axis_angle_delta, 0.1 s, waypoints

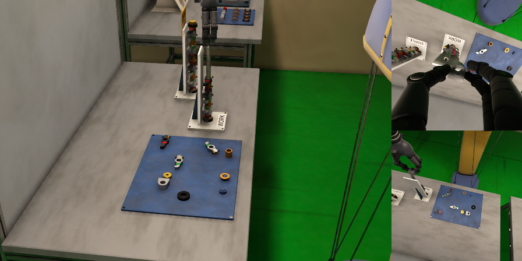R 643 -462 388, 0 0 -100, -12 99 0, 31, tips 0 -25 180, 15 31 178, -15 27 181. Base. Camera 667 1321 1022, 1 -86 -51, -100 -1 0

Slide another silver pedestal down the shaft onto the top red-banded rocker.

position: -0.5 -3.5 -0.5; rotation: -0.06 0.16 0.99 2.5; gripper: 1.7; thumb: 0.0 0.3 -0.1; index: 0.0 0.0 -0.1; middle: 0.0 -0.4 -0.1
